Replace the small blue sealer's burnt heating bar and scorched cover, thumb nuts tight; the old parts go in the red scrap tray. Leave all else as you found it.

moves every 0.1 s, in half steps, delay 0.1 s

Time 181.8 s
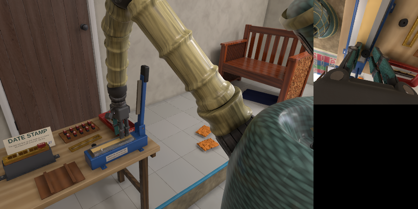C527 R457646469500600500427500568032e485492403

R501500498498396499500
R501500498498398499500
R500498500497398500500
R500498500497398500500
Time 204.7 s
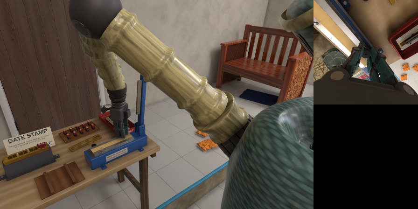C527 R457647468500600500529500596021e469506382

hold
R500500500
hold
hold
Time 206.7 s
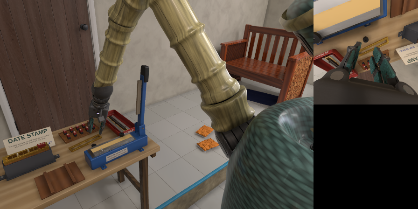C527 R427640467471594517405474483035e497485413

R485542497520434490500
R492534497513452492500
R498526499509470494500
R503514500504486498500
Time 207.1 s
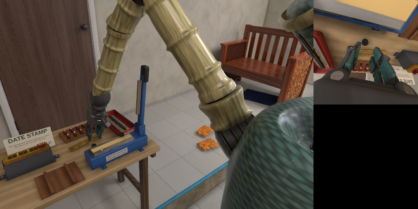C527 R424648467470594517421485441035e494491423

R501504498
hold
hold
hold
R497508500499500494500
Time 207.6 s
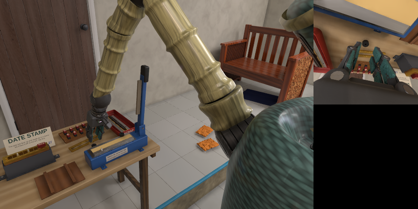C527 R424649467470594517423486437035e493492425

R496516502494500488500
R493522503490500480500
R492522504486500475500
R493520503484500471500
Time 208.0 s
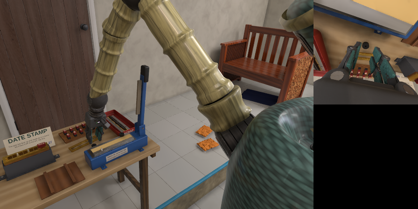C527 R423652467478597513422490438035e488495424

R495522504484500471500
R495532504488500479500
R495540504492500487500
R497536500
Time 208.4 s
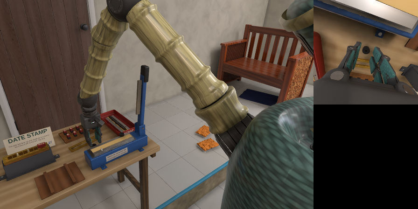C527 R422658468497600502421499438035e479503425

R500528500
R501514498
hold
hold
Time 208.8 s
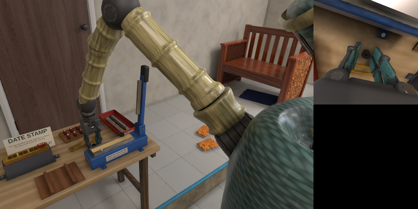C527 R421665468500600500421500438035e475508427

hold
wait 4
R498498499
hold
hold
